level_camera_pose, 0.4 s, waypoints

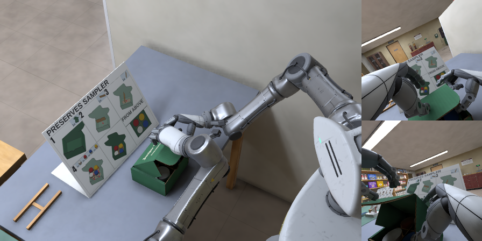R -39 1237 973, -60 48 -63, -79 -44 42, 56, tips 10 1 133, 16 99 136, 7 47 80, -11 43 71. L -40 1147 893, -17 92 34, 78 34 -53, 47, tips 14 -21 134, 25 -84 136, 6 -84 135, -11 -85 131. Base. Camera 1354, 0 76 66, 100 0 0
R490809493440548437421456542056t500500500i500500500m500500500r500500500 L490787473483592534578534447047t500500500i500500500m500500500r500500500 B500500500

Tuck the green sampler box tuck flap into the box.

R492808495440549437421456542051t501505501m500500499r500500499 L485798476483592534578534447052t499505500
